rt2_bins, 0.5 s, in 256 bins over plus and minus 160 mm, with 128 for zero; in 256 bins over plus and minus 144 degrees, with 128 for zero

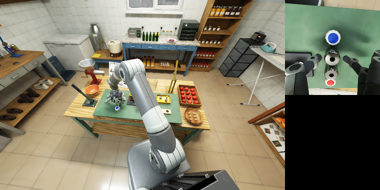R 661 173 104, 2 3 -100, 42 91 4, 67, tips 0 -46 176, 30 123 159, 0 44 178, -30 124 157. Base. Head -19 49. Camera 14 132 897, 62 -21 -75, -33 -94 0

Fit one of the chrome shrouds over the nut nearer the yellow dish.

0 128 128 121 128 128 128 155 128 131 128 128 128 128 128 125 128 128 128 128 128 128 128 128 128
